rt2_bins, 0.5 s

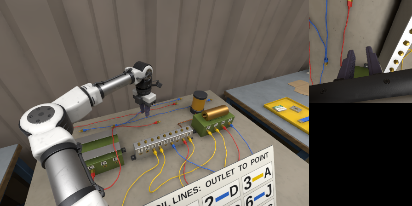R 762 -187 162, -1 0 -100, -90 -43 1, 23. Base. Camera 250 -32 629, 74 -30 -61, -37 -93 0

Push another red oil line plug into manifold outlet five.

0 161 68 75 128 128 62 201 128 128 128
